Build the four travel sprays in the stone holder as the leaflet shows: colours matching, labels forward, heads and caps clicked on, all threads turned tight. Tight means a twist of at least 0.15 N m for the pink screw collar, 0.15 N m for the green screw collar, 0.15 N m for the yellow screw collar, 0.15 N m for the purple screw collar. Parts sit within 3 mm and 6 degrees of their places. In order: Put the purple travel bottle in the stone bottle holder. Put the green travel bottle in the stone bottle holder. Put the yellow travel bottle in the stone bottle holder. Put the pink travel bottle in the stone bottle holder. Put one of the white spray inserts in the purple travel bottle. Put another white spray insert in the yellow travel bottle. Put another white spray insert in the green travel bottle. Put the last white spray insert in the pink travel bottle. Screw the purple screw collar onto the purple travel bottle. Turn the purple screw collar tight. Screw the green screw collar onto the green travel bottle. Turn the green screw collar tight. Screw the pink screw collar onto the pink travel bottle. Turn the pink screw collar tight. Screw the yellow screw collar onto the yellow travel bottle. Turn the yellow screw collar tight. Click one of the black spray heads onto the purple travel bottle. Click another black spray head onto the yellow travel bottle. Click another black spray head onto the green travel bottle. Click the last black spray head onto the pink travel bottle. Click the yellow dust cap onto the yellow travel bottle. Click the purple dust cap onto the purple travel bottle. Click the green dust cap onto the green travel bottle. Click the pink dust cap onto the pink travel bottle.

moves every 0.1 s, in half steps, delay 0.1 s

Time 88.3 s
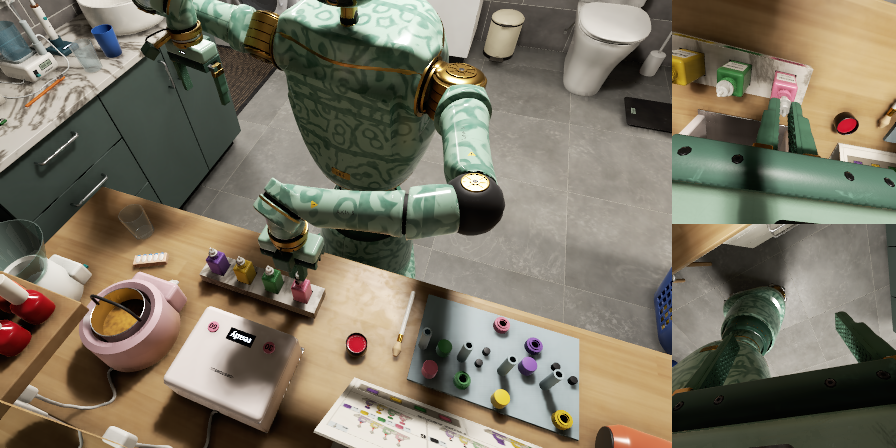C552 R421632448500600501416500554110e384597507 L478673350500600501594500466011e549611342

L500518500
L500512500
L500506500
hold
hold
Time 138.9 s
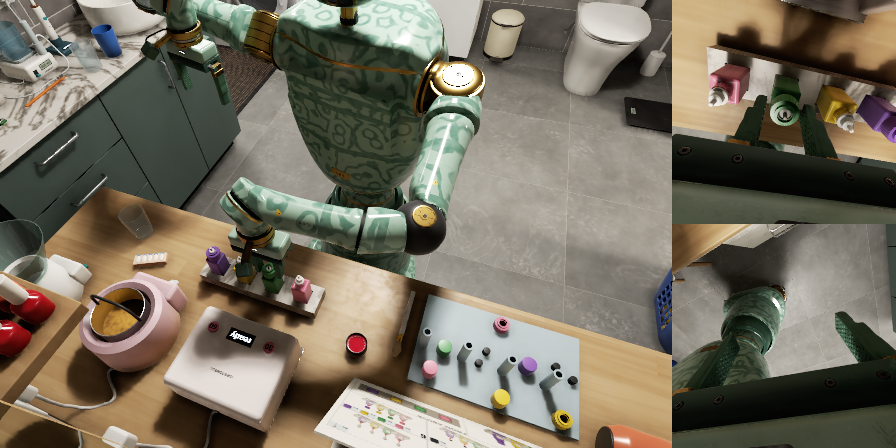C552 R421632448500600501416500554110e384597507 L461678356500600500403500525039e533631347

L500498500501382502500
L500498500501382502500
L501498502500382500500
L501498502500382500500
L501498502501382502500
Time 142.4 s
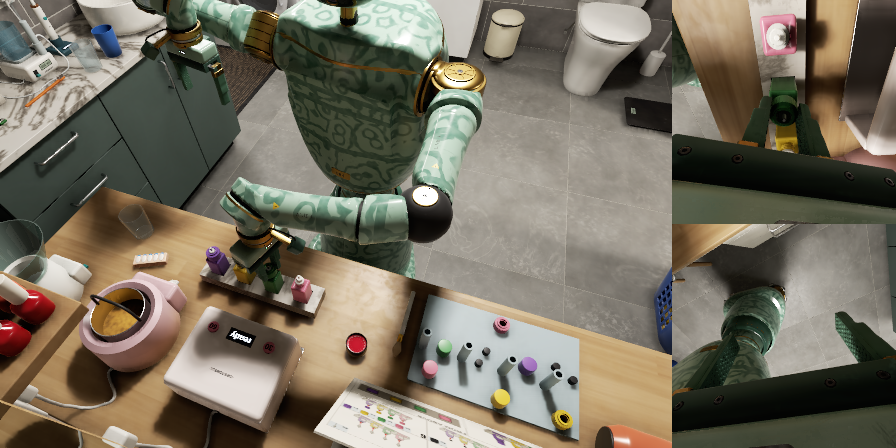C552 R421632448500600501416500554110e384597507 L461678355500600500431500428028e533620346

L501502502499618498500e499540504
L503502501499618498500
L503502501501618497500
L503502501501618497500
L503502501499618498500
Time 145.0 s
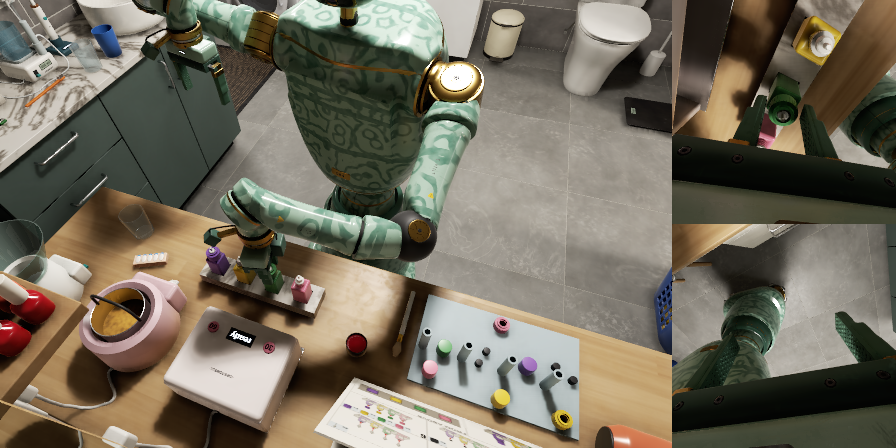C552 R421632448500600501416500554110e384597507 L461678356500600500490500600039e532639349

L501498502501382502500e505472492
L500498500500382500500
L502498499500382500500
L502500499501382502500
L501498502501382502500
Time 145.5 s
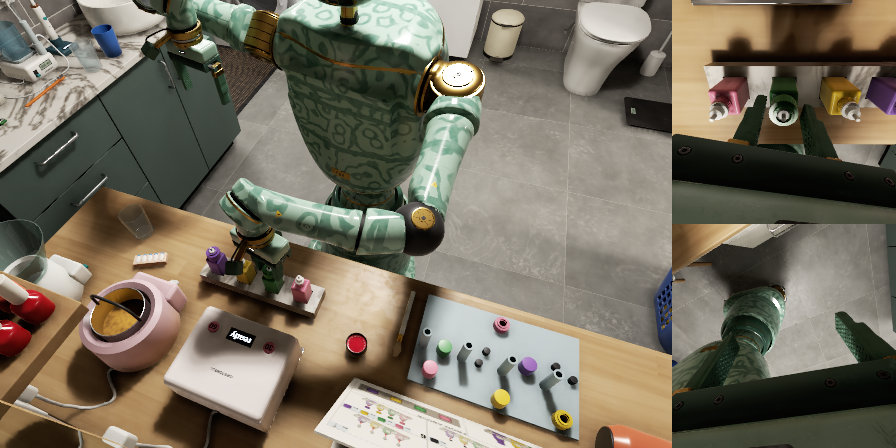C552 R421632448500600501416500554110e384597507 L461678356500600500411500546039e533632347

L501498502500382500500
L500498500500382500500
L500498500500382500500
L500498500500382500500
L501498502501384502500e499474498
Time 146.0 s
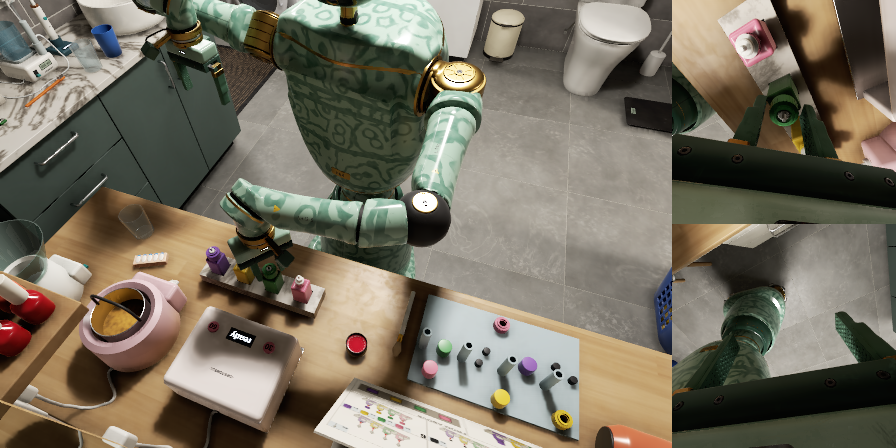C552 R421632448500600501416500554110e384597507 L461678356500600500427500432039e533620346

L501498502499384503500
L502498499500382500500
L500498500500382500500
L501498502501382502500
L501498502501382502500
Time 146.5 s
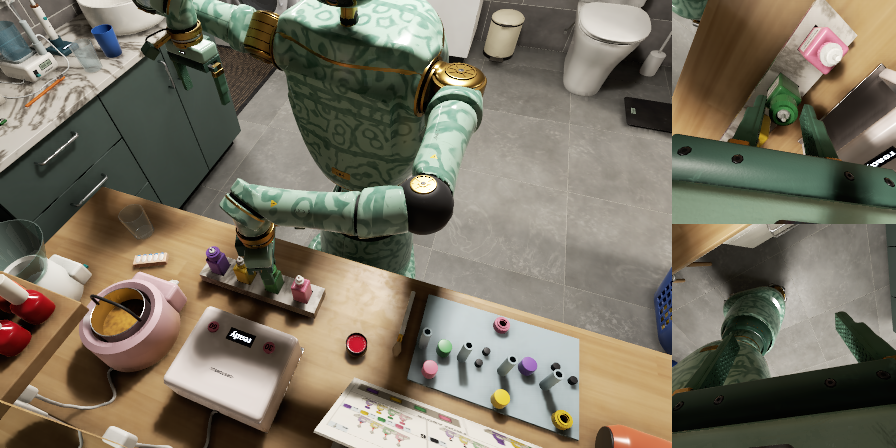C552 R421632448500600501416500554110e384597507 L461678356500600500528500404039e532612346

L500498500501382502500
L500498500500382500500
L501498502500382500500
L501498502501400502500
L501498502501428502500
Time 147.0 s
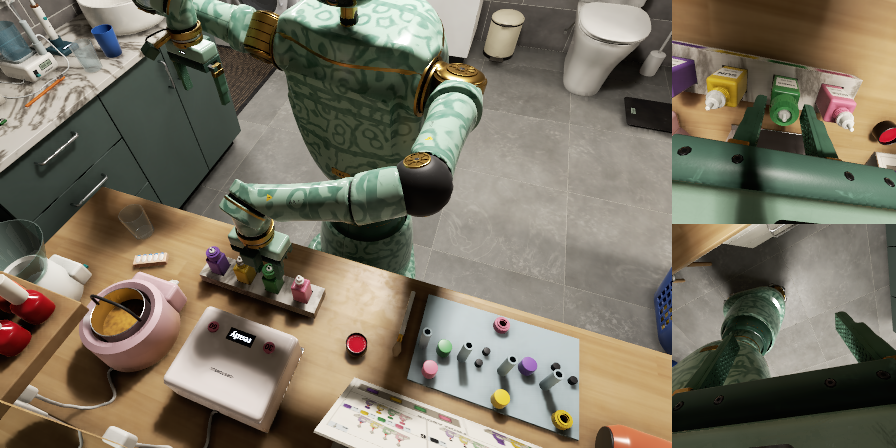C552 R421632448500600501416499554110e384597507 L461678356500600500596500472039e530604348

L502500499500456500500
hold
L500498500500496500479
L501498502
hold
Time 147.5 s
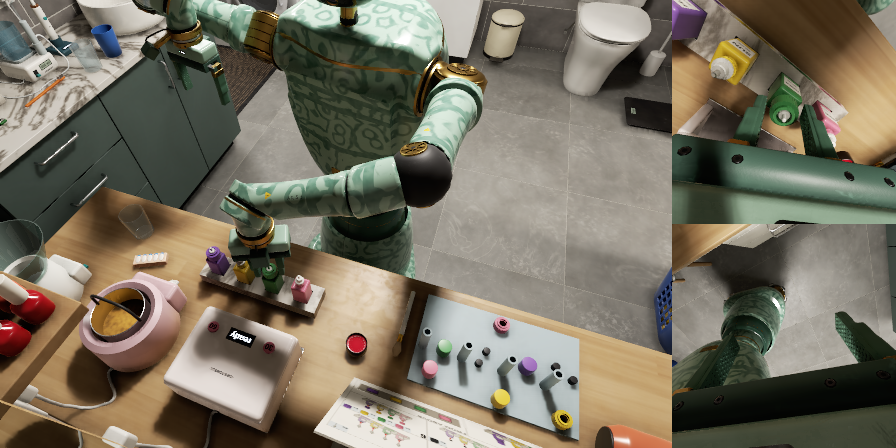C552 R421632448500600501416500554110e384597507 L461678355500600500600500509028e530601349

hold
L500500500500512500500
L500500500500530500500
L503500501500558500500
L503500501500592500500
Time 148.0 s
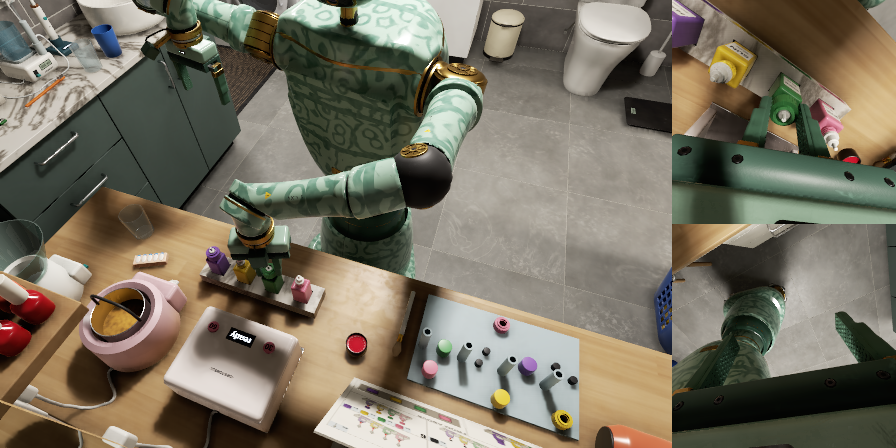C552 R421632448500600501416500554110e384597507 L461678356500600500600500493028e531603348

L501502502501612497500
L501502502501616497500
L503502501499618498500
L503502501500618500500
L502502499499618498500
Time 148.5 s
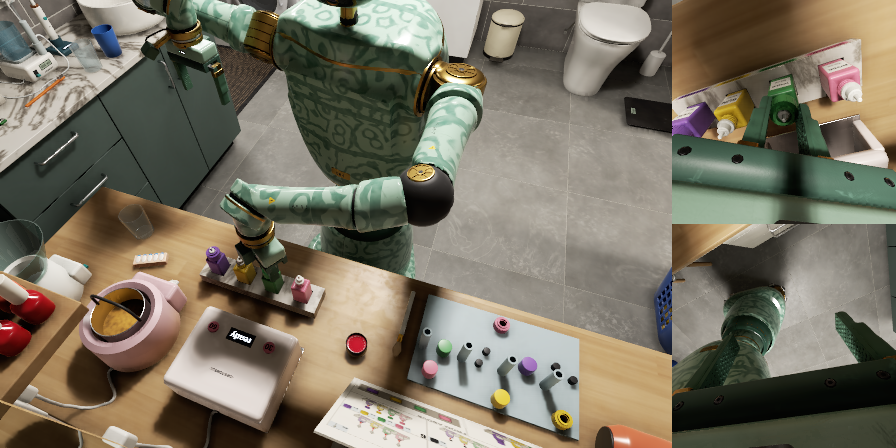C552 R421632448500600501416500554110e384597507 L461679356500600500544500410028e533613346

L500502500499618498500
L500502500499618498500
L503502501499618498500
L503502501499618498500
L502502499499618498500
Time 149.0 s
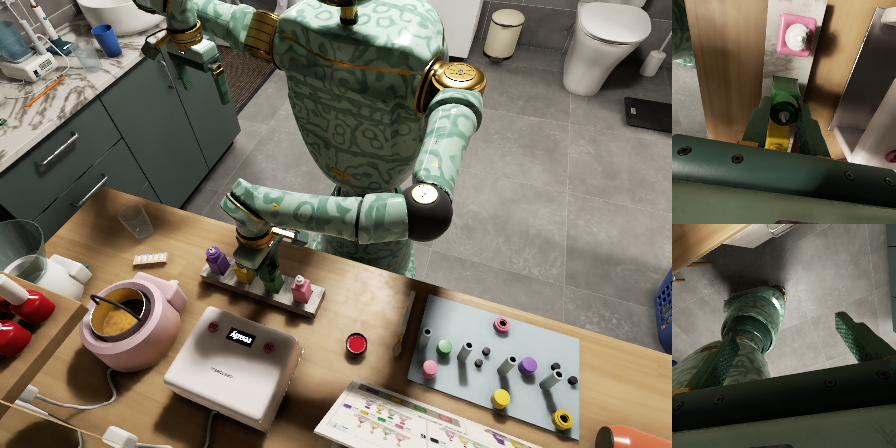C552 R421632448500600501416500554110e384597507 L461679356500600500448500415028e533620346

L500502500499618498500
L503502501499618498500
L503502501499618498500
L503502501501618497500
L503502501501618497500e496538508
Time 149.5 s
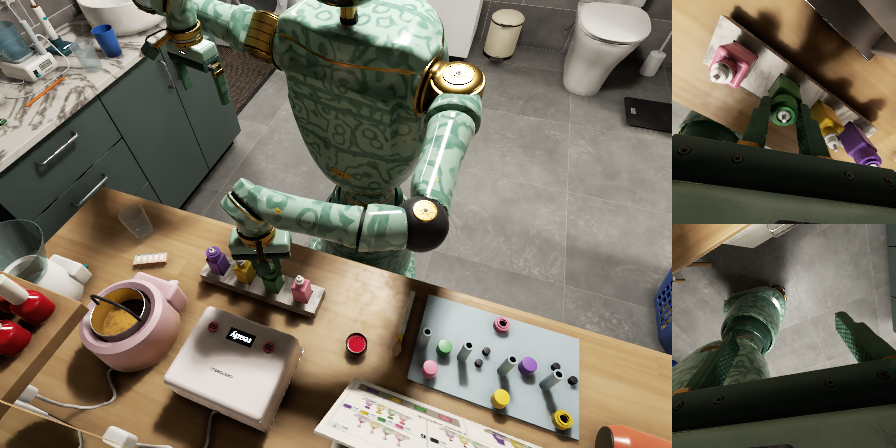C552 R421632448500600501416500554110e384597507 L461679356500600500402500519028e533630347

L503502501499618498500
L501502502499618498500
L501502502499618498500
L503502501502618499500
L503504501502618499500e493538515
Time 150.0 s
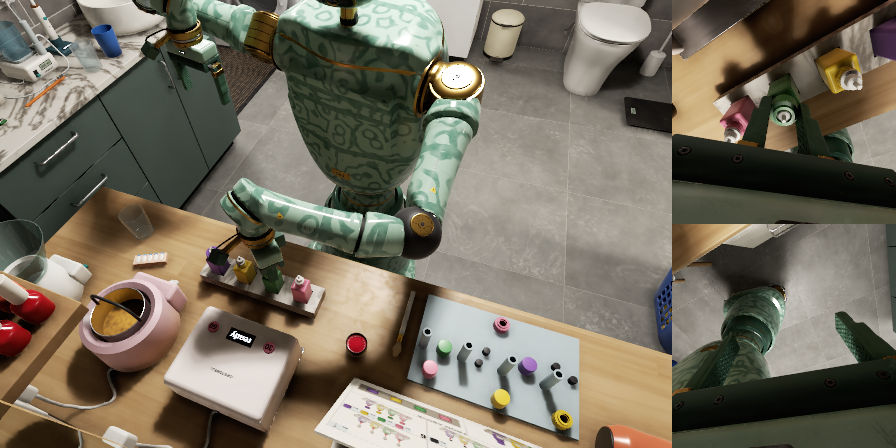C552 R421632448500600501416500554110e384597507 L461679356500600499463500593028e532637349

L501504502499602498500
L501502502499576498500
L501502502502544499500
L503502501502518499500
hold
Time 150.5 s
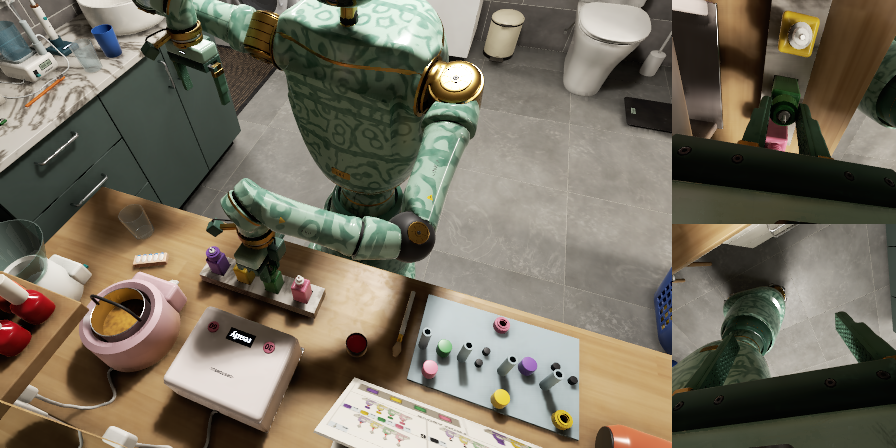C552 R421632448500600501416500554110e384597507 L461679355500600500542500591028e531644352

hold
L501502502499500498510
hold
hold
hold
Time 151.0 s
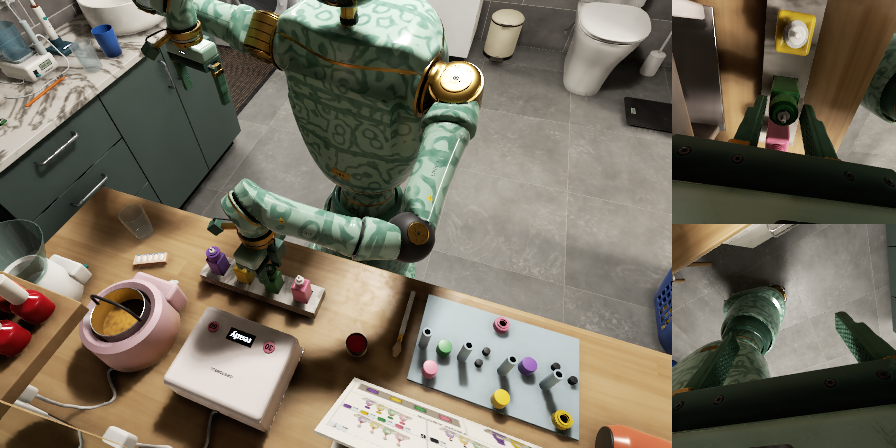C552 R421632448500600501416500554110e384597507 L461679356500600500543500590038e531644352

L501498502500496500500
L500498500500484500500
L500498500500466500500
L501498502501432502500
L503498501501402502500e507478489
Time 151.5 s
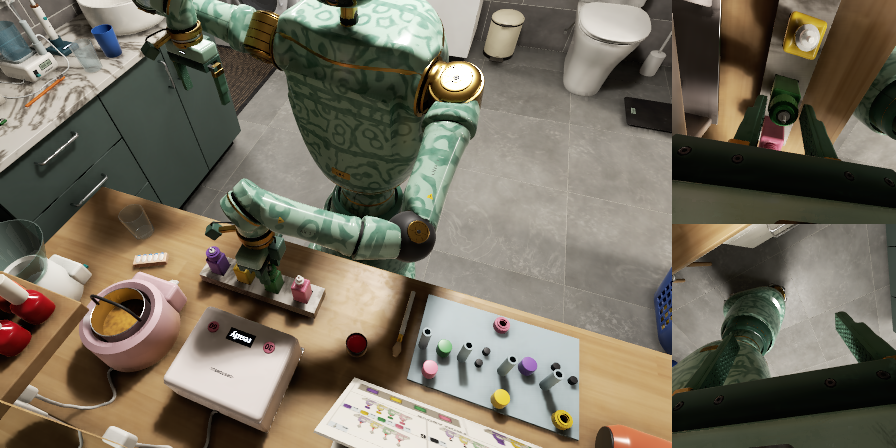C552 R421632448500600501416500554110e384597507 L461679356500600500525500597038e531643351

L502498499500388500500
L500500500500384500500
L500498500499384503500
L501498502499384503500
L501498502500384500500
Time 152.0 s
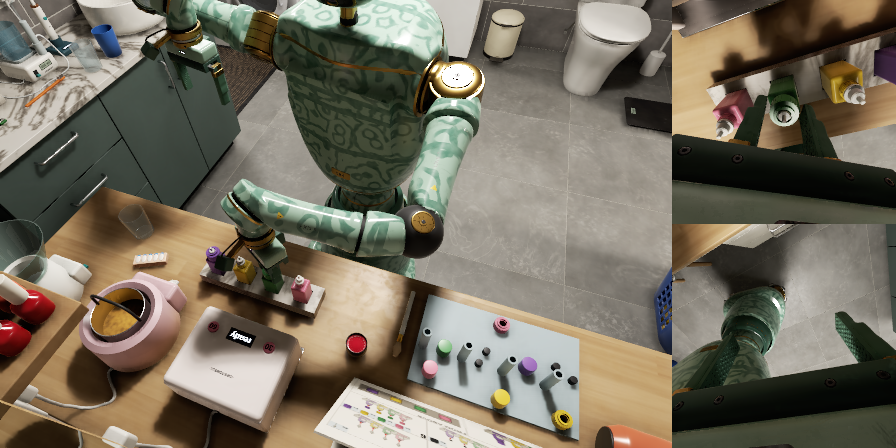C552 R421632448500600501416500554110e384597507 L461679356500600500421500561038e533633347

L500498500500384500500e501474496
L500498500501384502500
L500498500501384502500
L500498500501384502500
L500498500500384500500
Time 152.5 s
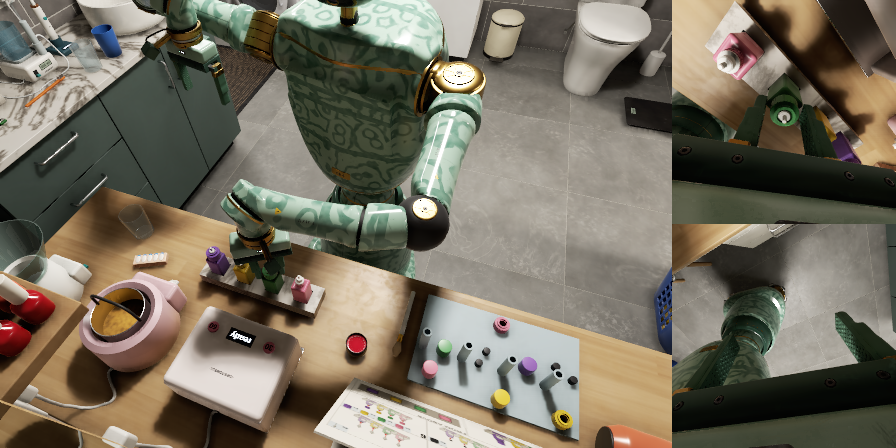C552 R421632448500600501416499554110e384597507 L461679356500600500409500458038e533625346

L501498502500386500500
L501498502500386500500
L503498501501384502500
L502498499501384502500
L500498500500384500500
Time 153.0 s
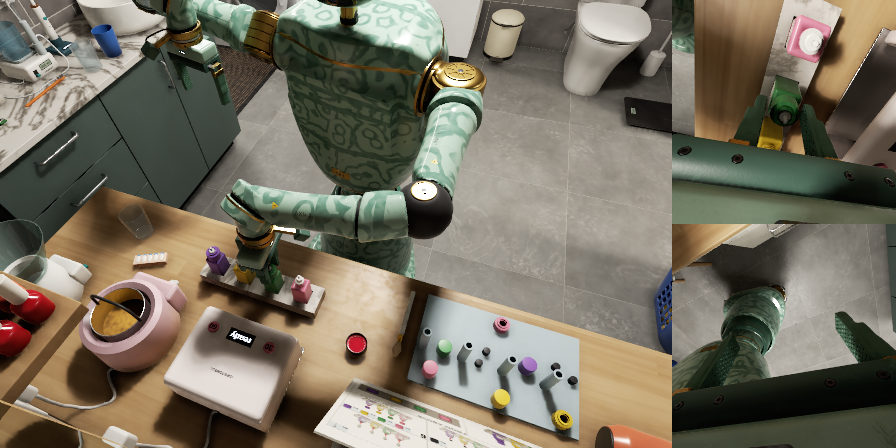C552 R421632448500600501416500554110e384597507 L461679356500600500495500400038e533616346

L500498500500384500500
L501498502501384502500
L501498502501390502500
L501498502500418500500
L500500500500452500500
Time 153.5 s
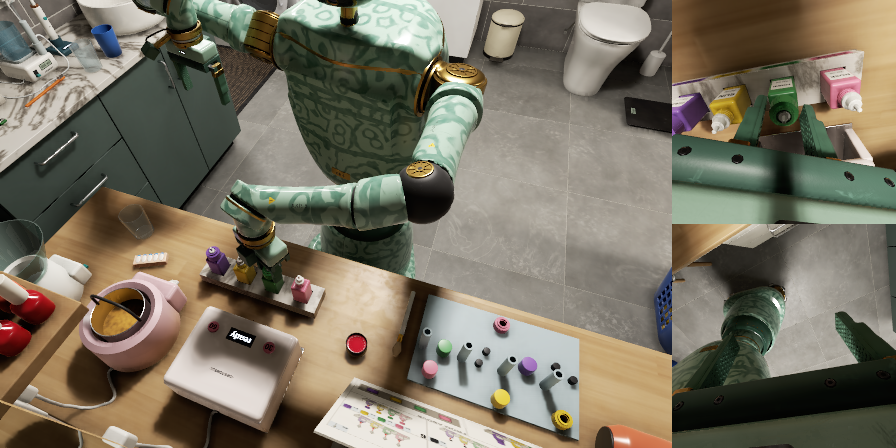C552 R421632448500600501416499554110e384597507 L461679356500600500581500441038e531608347

L500500500500478500500
L502498499500494500479
hold
L501498502
L501500502
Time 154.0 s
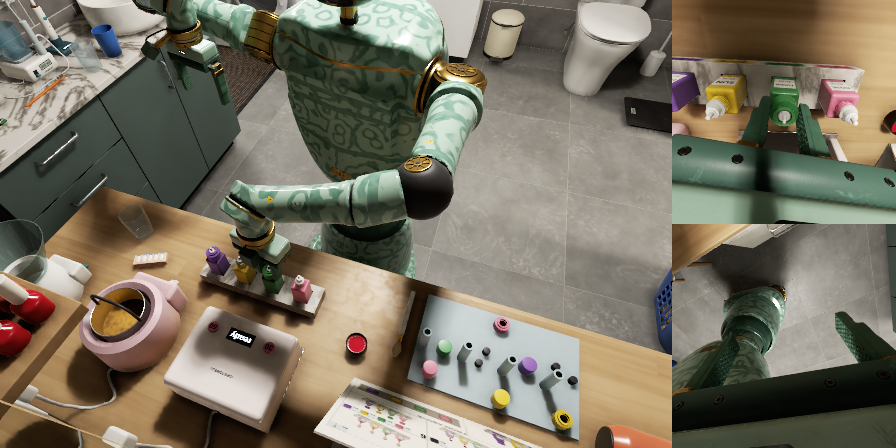C552 R421632448500600501416500554110e384597507 L461679355500600500586500449029e531607347

L501500502500504500500
L501500502500526500500
L501500502500552500500
L501500502500582500500
L501500502502606499500
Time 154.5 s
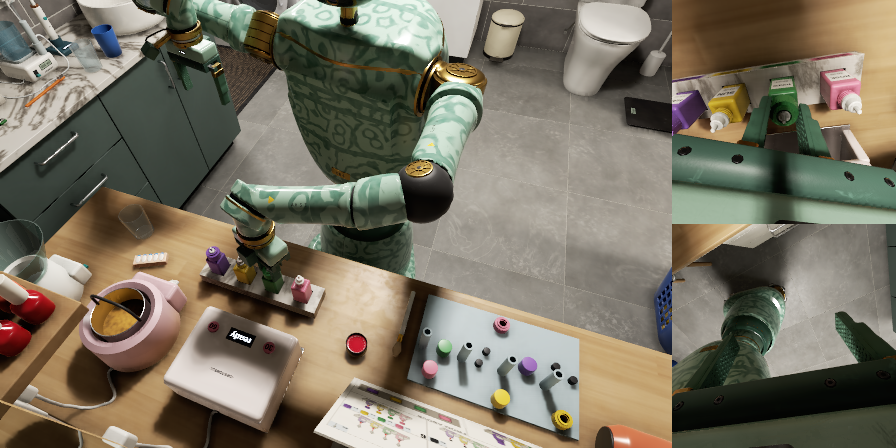C552 R421632448500600501416500554110e384597507 L461679356500600499569499428029e531609347

L501502502502616499500
L501502502502618499500
L501500502501618497500
L503502501501618497500
L503502501500618500500
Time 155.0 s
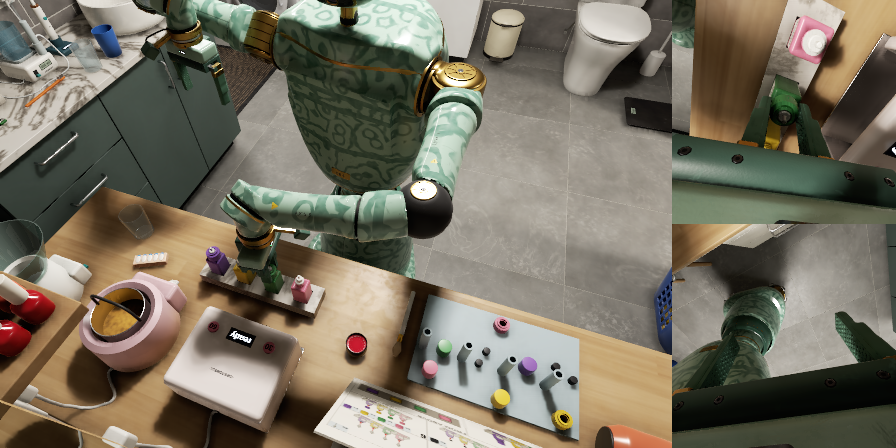C552 R421632448500600501416500554110e384597507 L461679355500600500458500409029e533619346

L503502501500618500500
L501502502501618497500
L501502502501618497500
L503502501499618498500
L503502501499618498500
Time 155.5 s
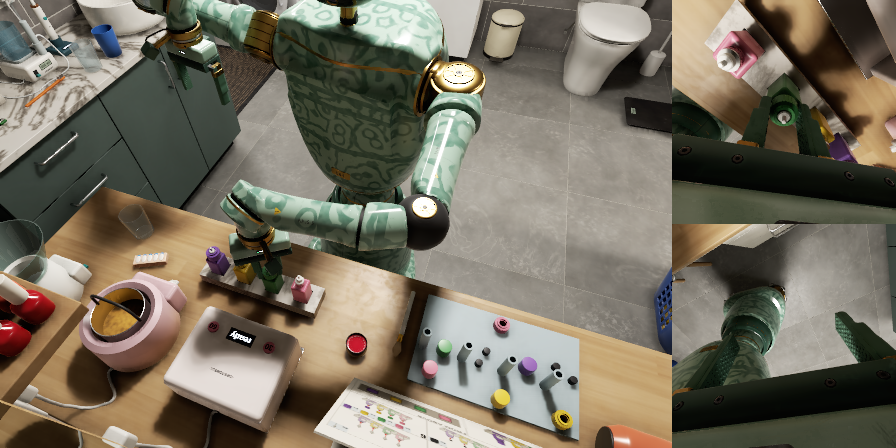C552 R421632448500600501416500554110e384597507 L461679356499600500400499498029e533628346

L503502501499618498500e496538508
L503502501499618498500
L502502499499618498500
L502502499499614498500
L503502501499596498500
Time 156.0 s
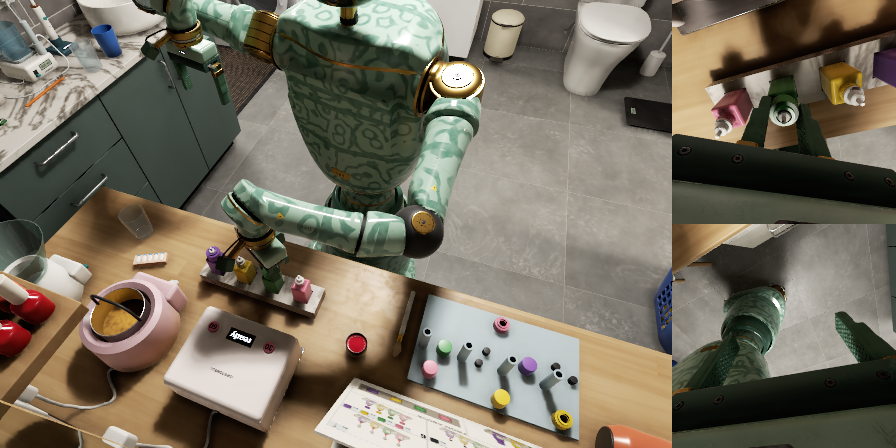C552 R421632448500600501416500554110e384597507 L461679356500600500451500587029e532636348

L503502501499572498500
L502502499499540498500
L500502500500516500500
hold
hold
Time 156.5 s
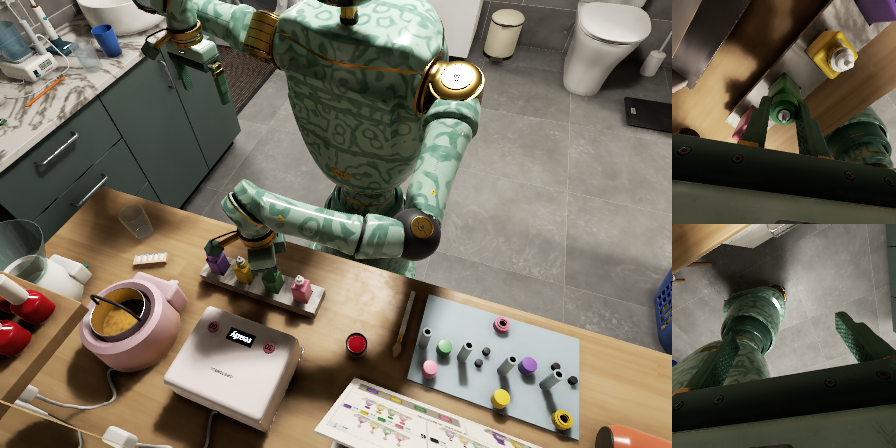C552 R421632448500600501416500554110e384597507 L461679356500600500482500598028e532639349

L500500500500502500510
hold
L501500502
hold
L501490502
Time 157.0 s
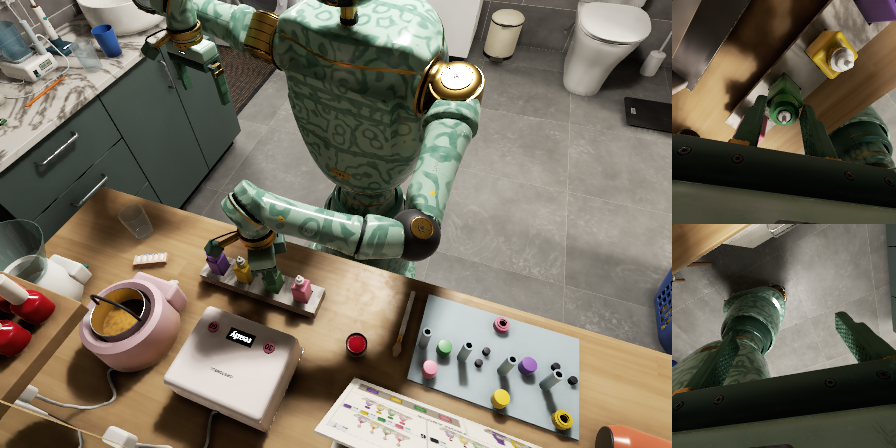C552 R421632448500600501416500554110e384597507 L461679356500600500483500599038e532639349

L500472500
L500458500
L500452500
L506462500500496500500
L518480498500488500500
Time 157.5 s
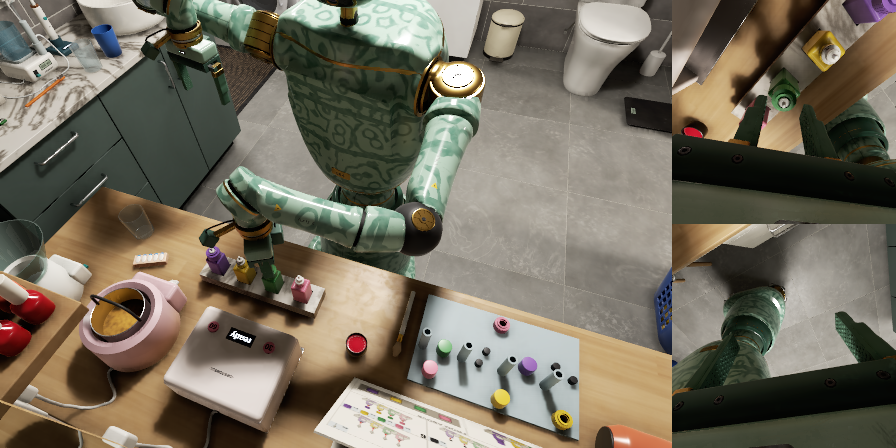C552 R421632448500600501416500554110e384597507 L462670356500600500482500598038e532631347

L542494491500474500500e538496486
L567500486500458500500
L594500483500440500500
L616498479500426500500
L627498475502418499500
